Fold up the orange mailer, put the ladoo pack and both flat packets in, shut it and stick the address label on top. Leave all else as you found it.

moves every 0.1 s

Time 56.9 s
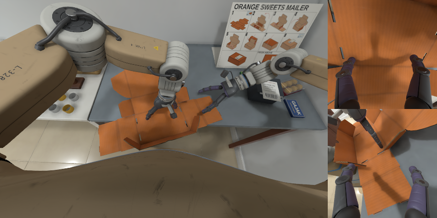C564 R544621318422561486510535593126t500426646i500574646e619554280 L497630307488599501411490456126t500575646i500426646e458539302 E503563

hold
hold
R497507498
R495515497
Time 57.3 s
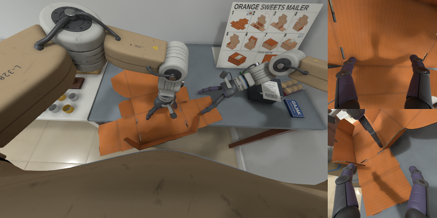C564 R543623318422561486510535593126t500426646i500574646e619555280 L497630307489599501411490456126t500575646i500426647e457539302 E503563

R497516496
R500513495
R501507493
R502503489
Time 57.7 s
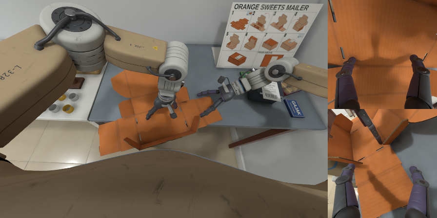C564 R543627316422561487510533594126t500426646i500576646e618558279 L497630307489599501411490456126t500575646i500426647e457539302 E503563

R504502486499501499500
R506502484
R506501483i500497502
R505501483i500496502
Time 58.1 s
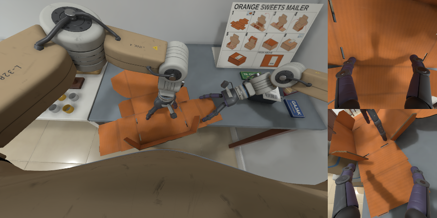C564 R546627312422562488511532594126t500426646i500577645e623558275 L497630307489599501411490456126t500575646i500426646e457539302 E503563

R504501484i500495502
R504501482i500493503 Li500500501
R502501482i500492503 L498503498
R501501483i500490504
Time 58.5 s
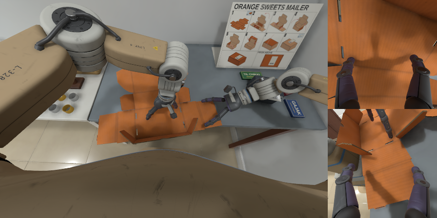C564 R547627306422562488511532594126t500426646i500580644e626558270 L497631307489599501411490456126t500575646i500423646e457539302 E503563

R500501488i500489504 Li500503501
R499500494i500488505
R498497501i500487505 L497506498500500500500i500504501
R496494508496501502500i500486505 L497508497501500496500i500505502
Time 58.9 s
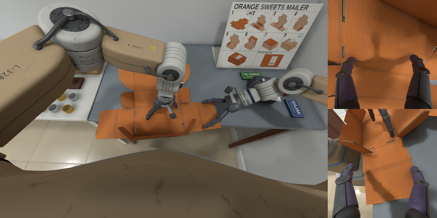C564 R547627305422562488512533594126t500426646i500575646e627558269 L496631307492600503410494456126t500575646i500424646e456539302 E503563

R488491520492507513500i500487504 L496510497502500495500e489503504
R481490529488513523500 L496509497502500496500i500505502e493501503
R480491531487516527500i500503499 Le498501500
R482493528489515525500i500508498 L497506497499500500500t500498501i500505502
